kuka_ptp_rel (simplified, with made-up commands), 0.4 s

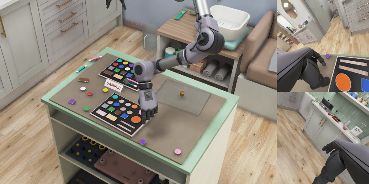R joints 10 9 89 9 -62 0, 544 -327 104, 0 0 -100, 100 0 0, 96, tips 15 -12 123, 26 105 124, 5 106 125, -16 106 122, -40 102 103. L joints -46 53 104 15 -80 140, 150 612 73, 0 0 -100, 42 -91 0, 21, tips 15 -21 124, 23 -71 125, 5 -44 74, -11 -41 66, -27 -37 59. Torso joints 586. Base. Camera -82 1749 1222, 17 -74 -65, -97 -23 0

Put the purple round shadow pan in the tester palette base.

R: PTP_REL {A1 -0.03, A2 0.09, A3 0.03, A4 0.06, A5 -0.01, A6 0.00}
L: PTP_REL {A1 3.13, A2 2.56, A3 -13.79, A4 6.86, A5 8.73, A6 -3.92}
L: GRIP(21.2)
L: SET_thumb({thumb_x 0.1, thumb_y 0.1, thumb_z 0.2})
L: SET_index({index_x -0.3, index_y -1.4, index_z 0.3})
L: SET_middle({middle_x 0.0, middle_y -0.1, middle_z 1.1})
L: SET_ring({ring_x -0.1, ring_y 1.1, ring_z 0.0})
L: SET_little({little_x 0.5, little_y -0.3, little_z 0.6})
